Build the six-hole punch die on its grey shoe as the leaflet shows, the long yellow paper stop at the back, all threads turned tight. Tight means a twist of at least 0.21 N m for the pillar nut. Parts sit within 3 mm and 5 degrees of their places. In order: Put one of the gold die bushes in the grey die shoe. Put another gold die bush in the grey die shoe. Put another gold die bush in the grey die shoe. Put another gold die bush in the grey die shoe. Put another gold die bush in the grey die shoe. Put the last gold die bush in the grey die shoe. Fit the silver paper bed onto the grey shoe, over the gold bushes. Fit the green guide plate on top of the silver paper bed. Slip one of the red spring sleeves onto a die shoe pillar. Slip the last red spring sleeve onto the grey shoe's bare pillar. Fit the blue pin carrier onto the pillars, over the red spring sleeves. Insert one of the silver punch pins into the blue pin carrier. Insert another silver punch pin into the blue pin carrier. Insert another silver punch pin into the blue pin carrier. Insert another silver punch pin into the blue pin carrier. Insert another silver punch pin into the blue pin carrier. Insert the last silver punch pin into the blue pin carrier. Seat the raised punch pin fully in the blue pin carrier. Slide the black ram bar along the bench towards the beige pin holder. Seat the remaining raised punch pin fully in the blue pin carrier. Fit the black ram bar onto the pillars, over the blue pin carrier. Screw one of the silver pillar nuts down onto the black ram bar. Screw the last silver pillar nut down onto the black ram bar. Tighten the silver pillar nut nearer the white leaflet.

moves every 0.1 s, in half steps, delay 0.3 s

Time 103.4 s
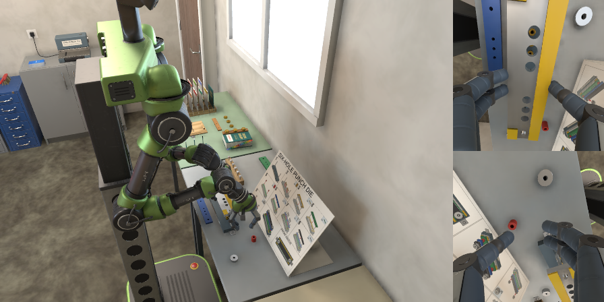C536 R513754483500600500400500501038t500472646i512526646m488528647e413714463 L491756530500600499595500532050t500534645i512466646m488466646e416725584

L500500500
L497498499
hold
L494498499
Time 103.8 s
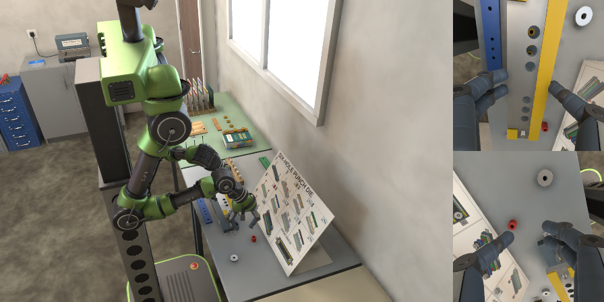C536 R512754483500600500400500501038t500472646i512526646m488528647e413714463 L491757530500600499595501532050t500534645i512466646m488466646e416725584

hold
L497500499
L498502501
hold
hold
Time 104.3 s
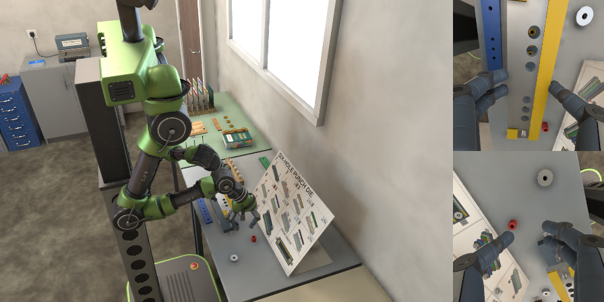C536 R513754483500600500400500501038t500472646i512526646m488528647e413714463 L491757530500600499595500532051t500534645i512466646m488466646e416725584

hold
L498508501
L498522501
L498540501
